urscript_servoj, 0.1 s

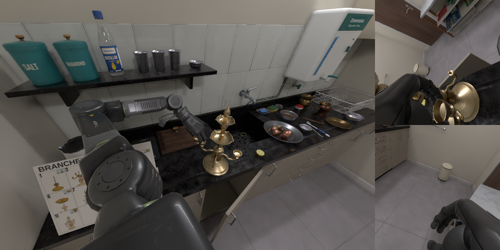R joints 87 123 -99 63 138 -69 -50, 96 -732 221, 9 32 -94, 96 -27 0, 19, tips 15 30 124, 23 64 125, 7 64 125, -10 40 66, -22 39 59. L joints 101 104 -106 110 120 -58 -90, 332 438 216, 36 7 -93, -21 98 -1, 35, tips 15 -21 124, 23 -71 125, 6 -71 125, -11 -42 56, -22 -42 51. Torso joints 381. Base. Head 57 38. Camera 34 72 666, 43 66 -61, 84 -54 0
servoj([1.5106, 2.1482, -1.7266, 1.1010, 2.4123, -1.1987, -0.8699]) # right
rq_move(204) # right
set_thumb([0.015, 0.030, 0.124]) # right
set_index([0.023, 0.064, 0.125]) # right
set_middle([0.007, 0.064, 0.125]) # right
set_ring([-0.010, 0.040, 0.066]) # right
set_little([-0.022, 0.039, 0.059]) # right
servoj([1.7581, 1.8076, -1.8507, 1.9164, 2.1001, -1.0130, -1.5633]) # left
rq_move(163) # left
set_thumb([0.015, -0.021, 0.124]) # left
set_index([0.023, -0.071, 0.125]) # left
set_middle([0.006, -0.071, 0.125]) # left
set_ring([-0.011, -0.042, 0.056]) # left
set_little([-0.022, -0.042, 0.051]) # left
set_torso([0.381])
set_base([0.000, 0.000, 0.0000])
set_head([0.9983, 0.6632])

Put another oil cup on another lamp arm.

set_index([0.023, 0.063, 0.125]) # right
set_middle([0.006, 0.064, 0.125]) # right
set_ring([-0.010, 0.040, 0.065]) # right
servoj([1.7527, 1.7510, -1.8578, 1.9348, 2.1457, -1.0722, -1.6692]) # left
rq_move(203) # left
set_thumb([0.016, -0.030, 0.123]) # left
set_index([0.023, -0.066, 0.124]) # left
set_middle([0.006, -0.067, 0.124]) # left
set_ring([-0.011, -0.043, 0.056]) # left
set_base([0.000, 0.000, -0.0001])
